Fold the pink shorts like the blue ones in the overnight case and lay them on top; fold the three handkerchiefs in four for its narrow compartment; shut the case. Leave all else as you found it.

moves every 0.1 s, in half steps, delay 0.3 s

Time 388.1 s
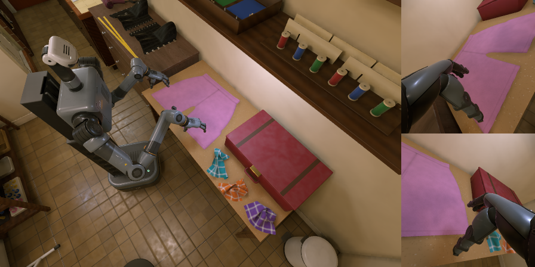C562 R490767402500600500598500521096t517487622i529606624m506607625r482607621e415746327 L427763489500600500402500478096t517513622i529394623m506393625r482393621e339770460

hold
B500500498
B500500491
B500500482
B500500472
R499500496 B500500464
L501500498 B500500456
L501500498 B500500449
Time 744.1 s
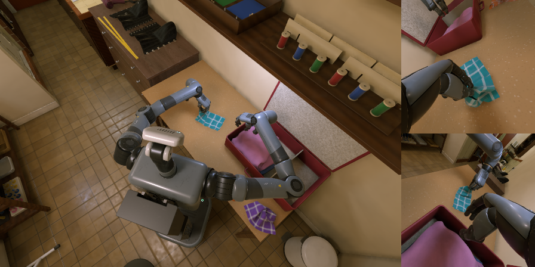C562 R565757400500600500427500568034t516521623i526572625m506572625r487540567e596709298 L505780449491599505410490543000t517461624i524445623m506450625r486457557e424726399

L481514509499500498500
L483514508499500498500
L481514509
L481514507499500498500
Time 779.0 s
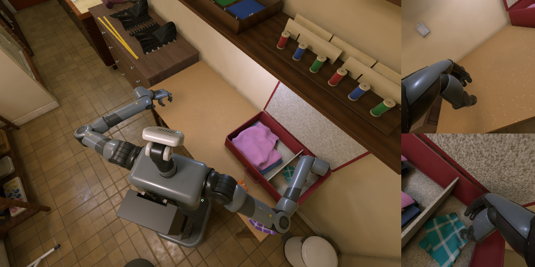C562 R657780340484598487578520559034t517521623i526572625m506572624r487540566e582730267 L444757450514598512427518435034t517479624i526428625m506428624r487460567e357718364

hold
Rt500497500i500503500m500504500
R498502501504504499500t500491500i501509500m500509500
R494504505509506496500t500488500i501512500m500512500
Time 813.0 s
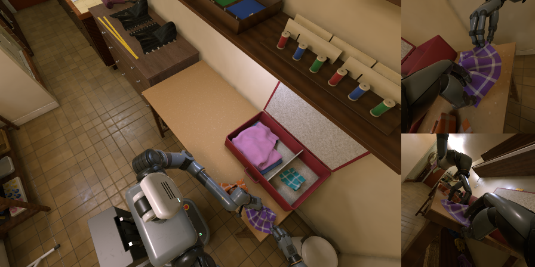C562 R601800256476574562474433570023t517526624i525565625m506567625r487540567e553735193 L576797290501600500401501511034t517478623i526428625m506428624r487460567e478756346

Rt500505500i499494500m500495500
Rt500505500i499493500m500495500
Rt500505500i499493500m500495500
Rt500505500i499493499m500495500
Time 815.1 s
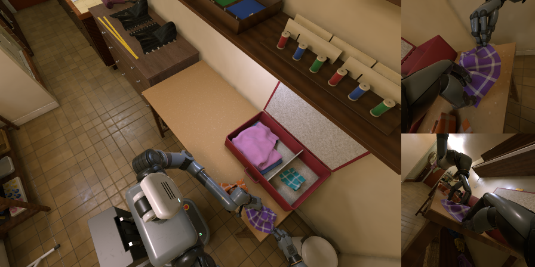C562 R602800256476574562474433570000t517541624i524550625m506546624r487540559e553735193 L576797290501600500401501511034t517479623i526428625m506428624r487460567e477756346

Rr500501499
hold
Rr500501499 Lt501501500
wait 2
L500508500t500496500i500505500m500505500
hold
L500508500t499495500i500505500m500505500
L500508500t500496500i499506500m500505500
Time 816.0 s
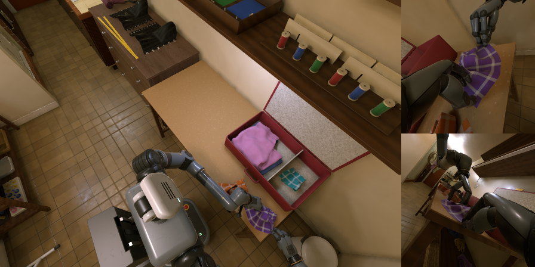C562 R601800256476574562474433570000t517541624i524550625m506545624r486543556e553735193 L576797290501600500401501511035t517479623i526428625m506428624r487460567e477756346

L501508502t500496500m500505500
Lt500496500i499506500m500505500
L499510502t500496500i499507499m500505500
L499510502t500496500i499507499m500505500
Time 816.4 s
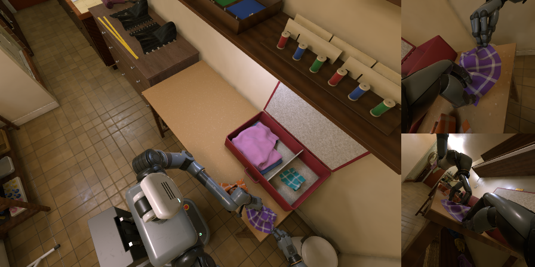C562 R601800256476574562474433569000t517541624i524550625m506545624r486543556e553735193 L577797289501600500401501511026t517475624i525432625m506433624r487460567e478756345

L499510502t500496500i500502499m500505500
L501508502t500495500m500505500
L504508501t500495500m500505500
Lt500493499m500505500
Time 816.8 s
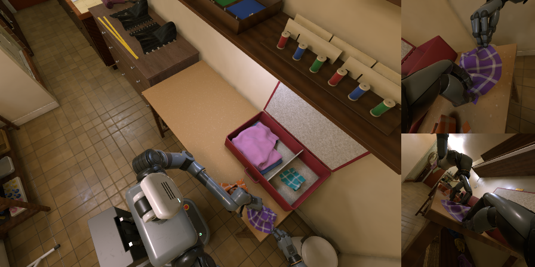C562 R601800256476574562474433570000t517541624i524550625m506545624r486543556e553735193 L578797289501600499401501511016t517471624i525438625m506440625r487460567e478756345

Lt500492499m500505500
L504510501t500492499i500499500m500505500
L504508501t500493500m500505500
Lt501493500m500504500
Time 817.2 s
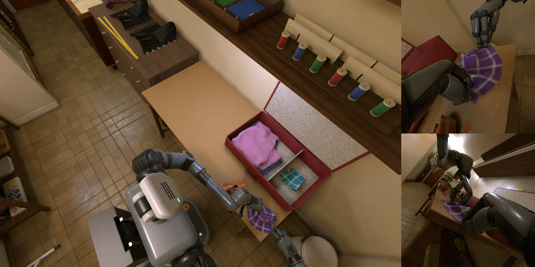C562 R601800256476574562474433570000t517541624i524550625m506545624r486543556e553735193 L578796289500600500401500511012t517470624i525437624m506446625r487460567e479756345

Lt501492499
Li500499500m500502499
Lt502483494i500506499m500508496r500500499
Lt504470487i499512496m500514492r500500497
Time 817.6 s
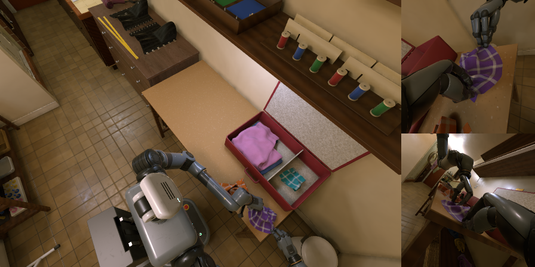C562 R601800256476574562474433570000t517541624i524550625m506545624r486543556e553735193 L578796289500600500401500511005t516465625i525437624m506451625r487460567e479756345

Lt505463481i499516494m500518489
Lr500500497
Lr500500497
Lr500500497
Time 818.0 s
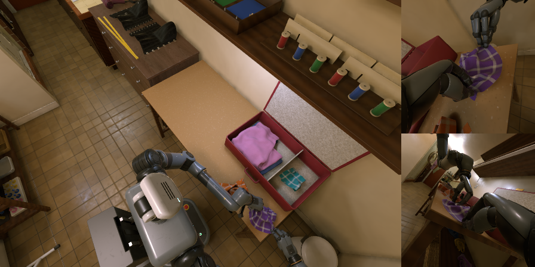C562 R601800256476574562474433570000t517541624i524550625m506545624r486543556e553735193 L578796289501600500401501511000t517461624i525441623m506451625r487460566e479756345

R500496500498502499500 L499504502r500500497
R500486500495506503500 L497496503r500500497
R499480498493506504500 L495490503
R499476498493506504500 L496484501r500499498
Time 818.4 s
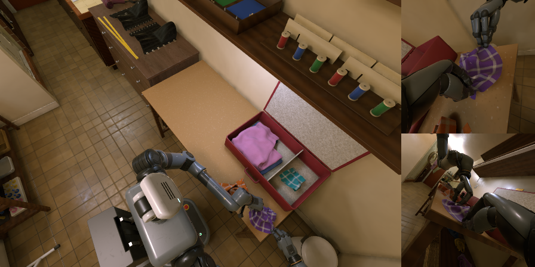C562 R601800256476575562474433570000t517541624i524550625m506545624r486543556e553735193 L578796289501600500401501511000t517460624i525442623m506451625r487460561e479756345

R498474499493508504500 L498482501r500499498
R498476499493508504500 L498482499
R499478498491508502500e498466472 L498482501r500499499
R501478498493508502500 L498482501
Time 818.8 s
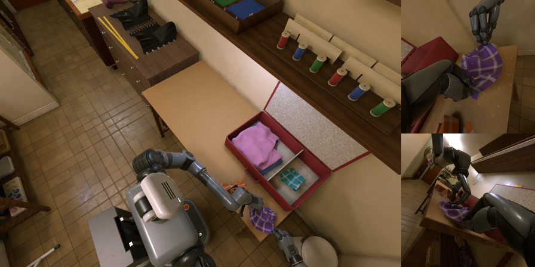C562 R601795256477577559479437574000t517541624i524550625m506545624r486543556e552730187 L578794290500600500401500511000t517460624i525442623m506451625r487459558e479756345

R497474497492510506500 L496478499500498500500r500498499
R493466496486516511500 L492472500500496500500
R492462493485520514500 L488466497500496500500
R492460493486520513500 L487466496500494500500
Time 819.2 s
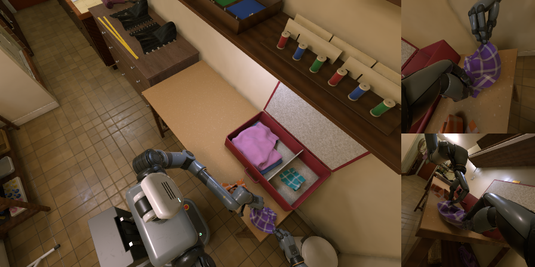C562 R601791255479580556485441579000t517541624i524551625m506545624r486543556e551724181 L577790290500600500401500510000t517460624i525442623m506451625r487458557e479755346

R492462491485520514500 L488466497500494500500e508492507
R492462491485522514500 L490466499501496502500e515482519
R492462493485520514500 L490466499501496502500e515480519
R492462493485520514500 L488466497500494500500e510488509
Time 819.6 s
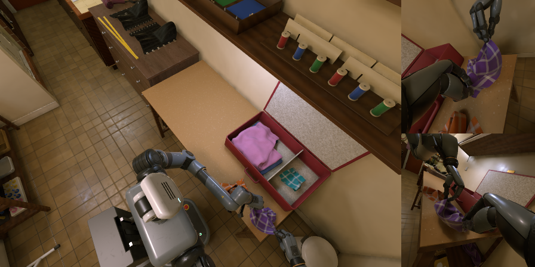C562 R600782254479584549503450587000t517541624i524551625m506545624r486543556e548713173 L575783289501600499400501506000t517460624i525442623m506451625r486457556e479755346

R492462493486520513500 L488466497500494500500
R490462493486520513500 L488466497500494500500
R492462493485522514500 L488466497500496500500
R493462494485522514500 L488466497500496500500
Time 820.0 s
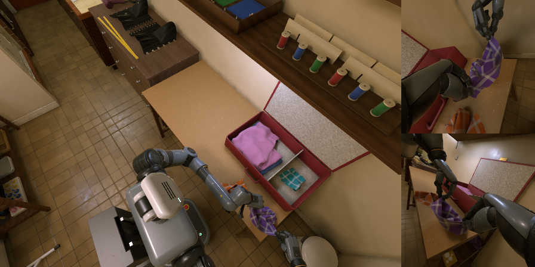C562 R598774252477587543522462590000t517541624i524551625m506545624r486543556e545700168 L572775289500600500400500502000t517460624i525442623m506451625r486457556e482752349

R492462493488520513500 L487464494500494500500
R488460490490518514500 L485460494e515490500
R487458488494518513500 L483460493501496502500e521478512
R487458488494518513500 L481460492501494502500e522476511
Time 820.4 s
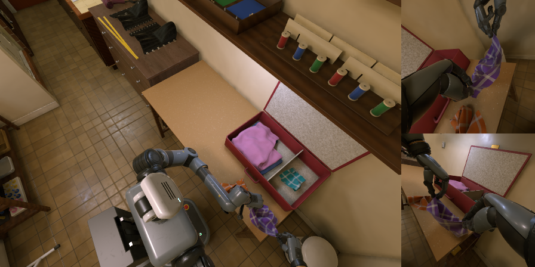C562 R596766250475589537539475588000t517541624i524551625m506545624r486543556e541687167 L569768288500600499400500498000t517460624i525442623m506451625r486457556e483752349

R487460488494518513500 L480458490e516484501
R489460488494518513500 L480460490500496500500e516486501
R487460488494518513500 L482460491500494500500e522476509
R486460490492518512500 L482460491e523474507
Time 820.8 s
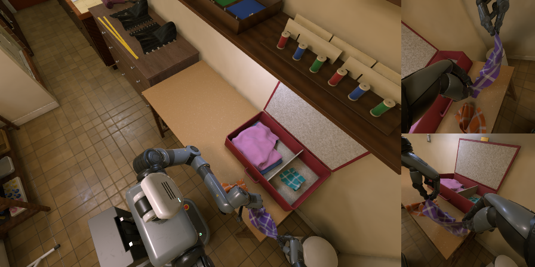C562 R593757248471589536554484583000t517541624i524551625m506545624r486543556e537673168 L565759286500600500400500495000t517460624i525442623m506451625r486457556e487748350

R488458490492518514500 L482458491500496500500e522476502
R489458488494518515500 L481458492500494500500e526472505
R490468491495514511500 L485468494e521472506
R495486496 L494486498e510486503
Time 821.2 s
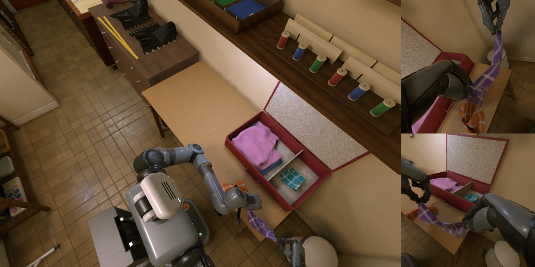C562 R591748245468588535566494575000t517541624i524551625m506545624r486543556e530660171 L561750284500600500400500492000t517460624i525442623m506451625r486457556e491744351

Le504496501
hold
R500500500 L501500498
hold
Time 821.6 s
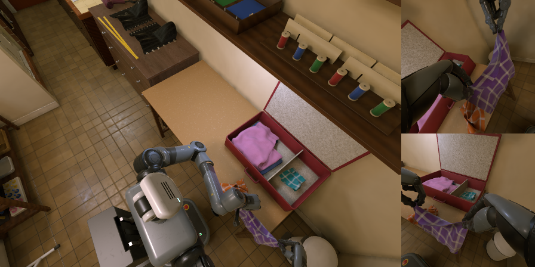C562 R589742244465587535572500570000t517541624i524551625m506545624r486543556e525652175 L558745283500600500401500489000t517460624i525442623m506451625r486457556e494739352

hold
hold
hold
hold
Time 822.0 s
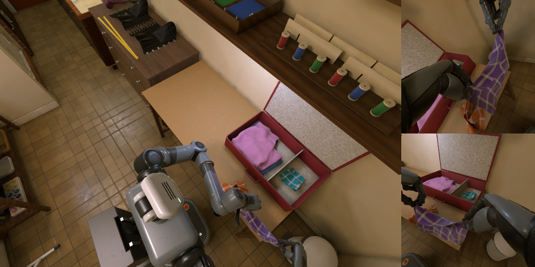C562 R589742244465587535572500570000t517541624i524551625m506545624r486543556e525652175 L559745282500600500401500489000t517460624i525442623m506451625r486457556e495739352

hold
hold
hold
hold
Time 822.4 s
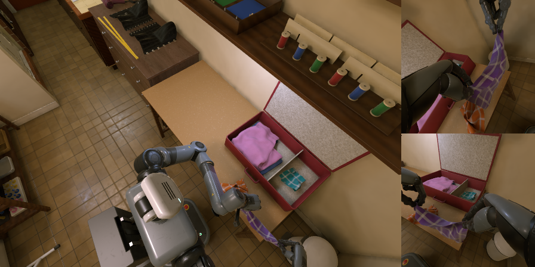C562 R589742244465587535572500570000t517541624i524551625m506545624r486543556e525652175 L559745282500600500401500489000t517460624i525442623m506451625r486457556e495739352

hold
hold
hold
hold
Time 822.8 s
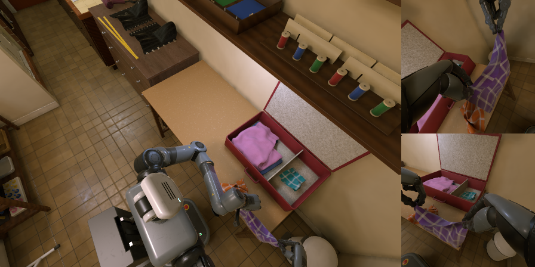C562 R589742244465587535572500570000t517541624i524551625m506545624r486543556e525652175 L559745282500600500401500489000t517460624i525442623m506451625r486457556e495739352

hold
hold
hold
hold
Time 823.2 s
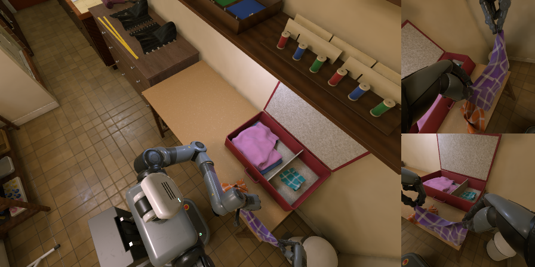C562 R589742244465587535572500570000t517541624i524551625m506545624r486543556e525652175 L559745282500600500401500489000t517460624i525442623m506451625r486457556e495739352

hold
hold
hold
hold
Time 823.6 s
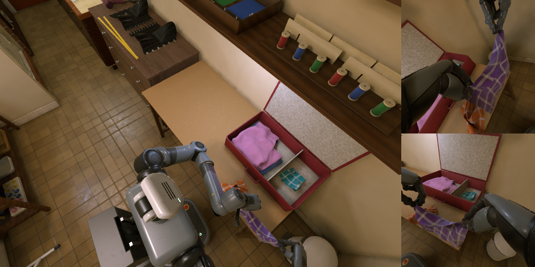C562 R589742244465587535572500570000t517541624i524551625m506545624r486543556e525652175 L559745282500600500401500489000t517460624i525442623m506451625r486457556e495739352

hold
hold
R504506499 L502506501
R507512496 L506512502
R510516495500502500500 L508514502
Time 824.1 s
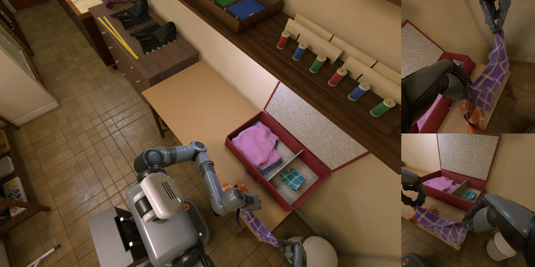C562 R589742244465587535572500570000t517541624i524551625m506545624r486543556e525652175 L559745282500600500401500489000t517460624i525442623m506451625r486457556e495739352

R509516496 L506514502
R509516496 L506514502
R509514498502500499500 L506514502
R513512504 L511514505
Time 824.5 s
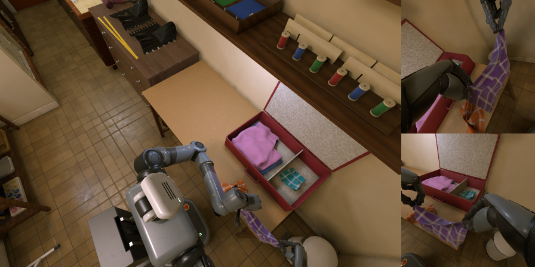C562 R591745243465587536572501569000t517541624i524551625m506545624r486543556e527654174 L560747283500600500401500489000t517460624i525442623m506451625r486457556e494739352

R516512509 L516512511
R518512511 L517512513
R517512513 L517512513
R517512513 L515510513
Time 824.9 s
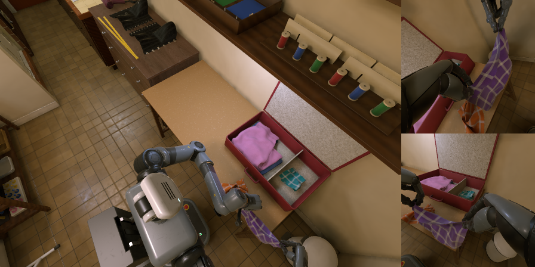C562 R593748243466586537572499569000t517541624i524551625m506545624r486543556e530658173 L562750283500600500401500490000t517460624i525442623m506451625r486457556e493740353

R517510513 L515512513
R518510511 L517512513
R518510511 L517512513
R517510513 L517512513
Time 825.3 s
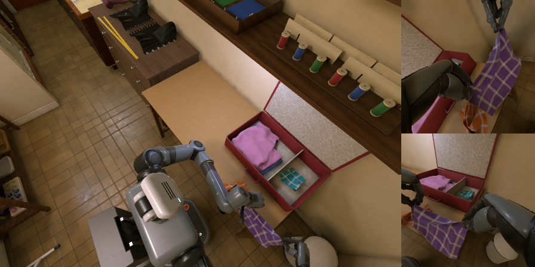C562 R597751246465586537572500569000t517541624i524551625m506545624r486543556e534663171 L566753286500600500401500490000t517460624i525442623m506451625r486457556e493740354

R517512513 L515512513
R518516511 L515516513
R518518511501500498500 L517518513
R518520511 L517520513
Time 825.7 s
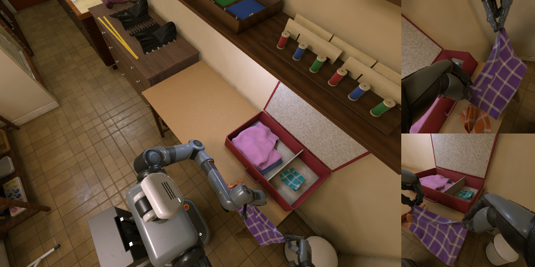C562 R601753249465586536572500569000t517541624i524551625m506545624r486543556e537671169 L569755289500600500401500490000t517460624i525442623m506451625r486457556e492740355

R519520514502502499500 L517522513
R517520513502502499500 L515522513
R515520513 L515520513
R515520513501500498500 L515520513
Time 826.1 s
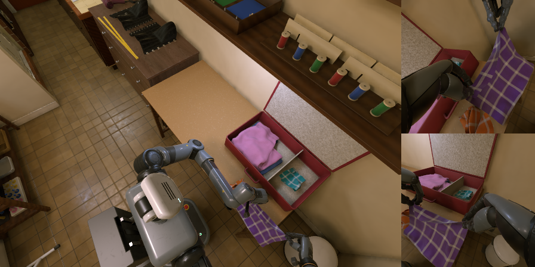C562 R605758251466587537572499569000t517541624i524551625m506545624r486543556e540684166 L573760292500600500401500489000t517460624i525442623m506451625r486457556e491740356

R517520513 L517520513
R517520513501500498500 L518520511e501494504
R517520513503500497500 L515520513
R517520513 L515520513
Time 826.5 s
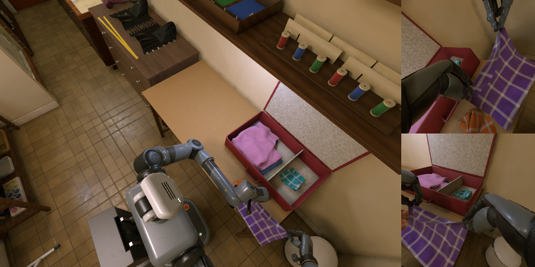C562 R608762254467586538573497569000t517541624i524551625m506545624r486543556e543693167 L577764295500600500401500490000t517460624i525442623m506451625r486457556e490741356

R516522511 L515522513
R518518511501500498500 L518520511
R515520513 L517520513
R517520513501502498500 L515520513
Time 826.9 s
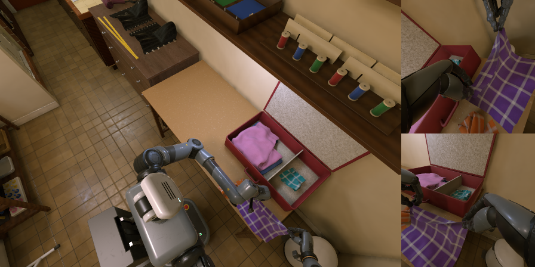C562 R612767257468586539572496569000t517541624i524551625m506545624r486543556e546700169 L581769297500600500401500490000t517460624i525442623m506451625r486457556e490740357

R517520513503502497500 L515520513
R516520511 L517520513
R516520511 L515520513
R517520513501500498500 L516520511
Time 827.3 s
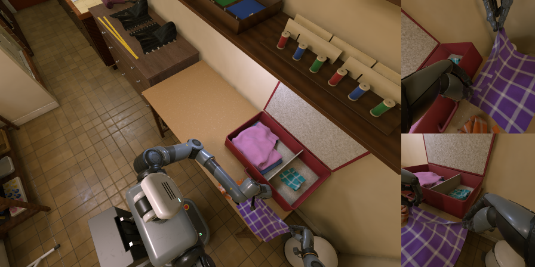C562 R616772260469586540573494568000t517541624i524551625m506545624r486543556e548706172 L584773300500600500401500490000t517460624i525442623m506451625r486457556e490741356

R515520513 L515520513
R508510507 L510510507
hold
R500498500
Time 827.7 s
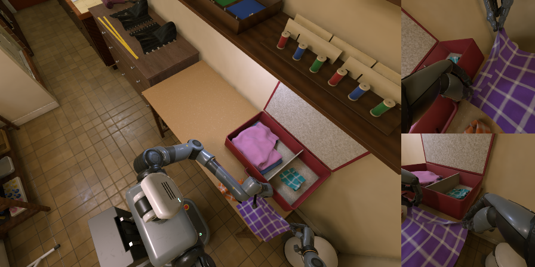C562 R620777262470586541573493568000t517541624i524551625m506545624r486543556e551711175 L588778303500600500401500490000t517460624i525442623m506451625r486457556e490741356

L498500499
R500500500
hold
hold
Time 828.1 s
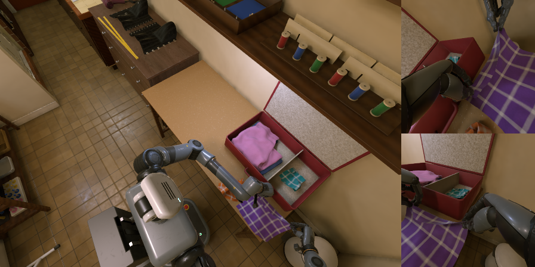C562 R620777263470586541573493568000t517541624i524551625m506545624r486543556e551713176 L589779303500600500401500490000t517460624i525442623m506451625r486457556e491741355

R489500495501500496500 L494498498
R478502489502500492500 L491500495
R475502486502500492500 L489500495
R475502486502500492500 L489500495
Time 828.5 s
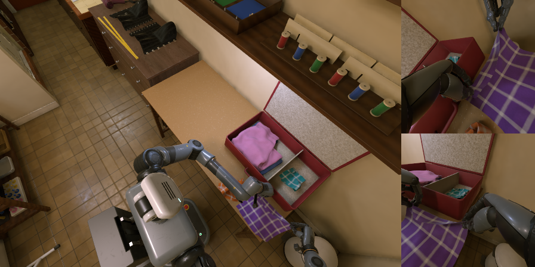C562 R620777263471586541573492568000t517541624i524551625m506545624r486543556e551713176 L589779303500600500401500490000t517460624i525442623m506451625r486457556e490741355

R475502486502500492500 L491500495
R475504486502500494500 L491502495
R477502487502500494500 L491500495
R477502487500500492500 L489500495
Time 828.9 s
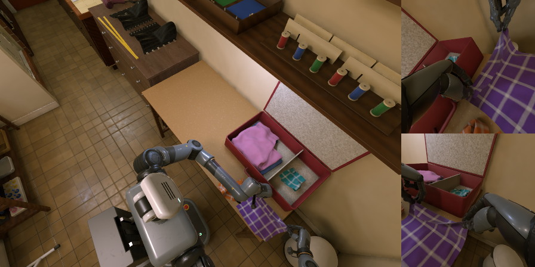C562 R615778260476587542572487568000t517541624i524551625m506545624r486543556e547712172 L587779302500600500401500490000t517460624i525442623m506451625r486457556e489742356

R475504486502500492500 L489500495
R474504488502500492500 L491500495
R476504489502500492500 L491500495
R477504487502500492500 L489502495
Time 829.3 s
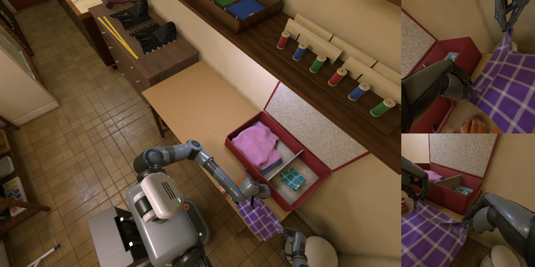C562 R610779257481588543571482568000t517541624i524551625m506545623r486543556e542710167 L585779301500600500401500490000t517460624i525442623m506451625r486457556e489743356

R476510489503498488500 L489506495
R476516489505498483500 L487512494
R477520487505498483500 L488514492
R477522487505500483500 L488514492e498500501
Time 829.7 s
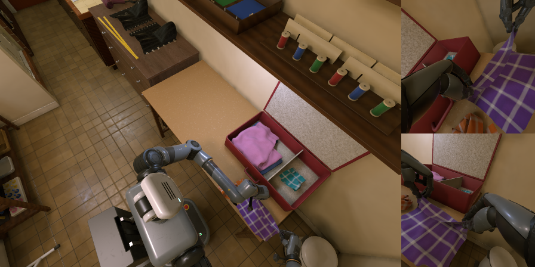C562 R605780254486588545570477568000t517541624i524551625m506545623r486543556e535711163 L583780300500600500401500490000t517460624i525442623m506451625r486457556e487743356

R478522489506500481500 L488514492
R478522489504498480500 L488514492
R479520488503498482500 L486514492
R479520488505498483500 L488514492
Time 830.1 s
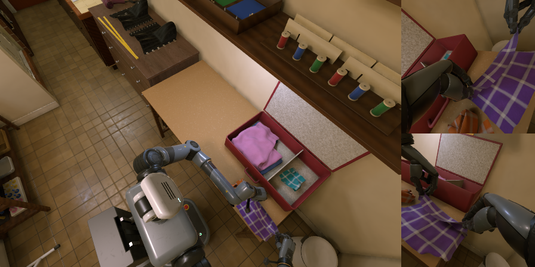C562 R600784252498588548565465567000t517541624i524551625m506545623r486543556e525720160 L580783299500600500401500489000t517460624i525442623m506451625r486457556e486744356

R479522488506498481500 L487514494
R479522488504498480500 L488512492
R478522489503498482500 L488514492
R478522489505498483500 L488514492
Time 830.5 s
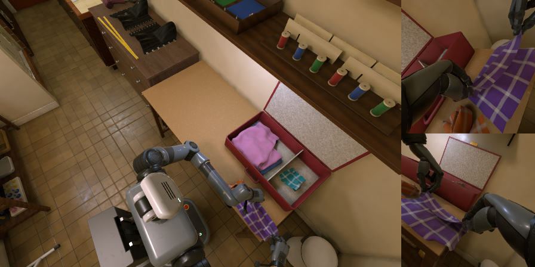C562 R596789249509585551558454567000t517541624i524551625m506545623r486543556e513730160 L577786297500600500401500489000t517460624i525442623m506451625r486457556e484746356

R480518490504498485500 L487512494
R482516491504498487500 L489512495
R484516491503498488500 L490512493
R484516491503498488500 L490512493
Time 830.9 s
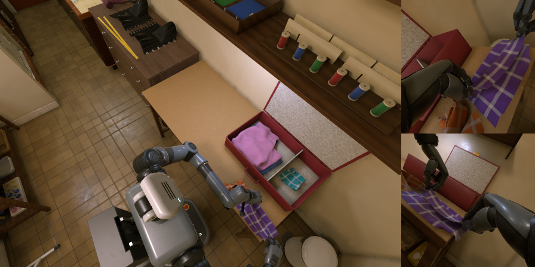C562 R591793247520582554550444566000t517541624i524550625m506545623r486543556e501740164 L575789295500600500401500489000t517460624i525442623m506451625r486457556e483748355

R484514491503496488500 L489512495
R484514491502496486500 L489512495
R484514491502498486500 L489510495
R486514492503498488500e475520522 L490510493
